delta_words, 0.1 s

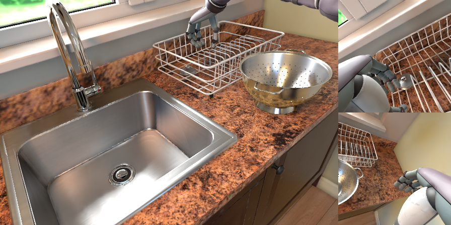R 550 60 552, 0 100 0, 10 0 99, 114, tips 15 -24 137, 21 109 141, 4 109 141, -13 110 136, -28 111 118. L 115 299 826, 9 99 10, 71 0 -70, 35, tips 15 -17 140, 21 -67 141, 4 -67 141, -12 -67 136, -27 -70 121. Camera 1484, -5 59 81, 100 9 0

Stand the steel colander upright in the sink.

R tipaway 0 L right 24 up 15 near 51 tipnear 5 ccw 10 tipright 7 open 1t500500499i500499500m500500500r500501500l500500500
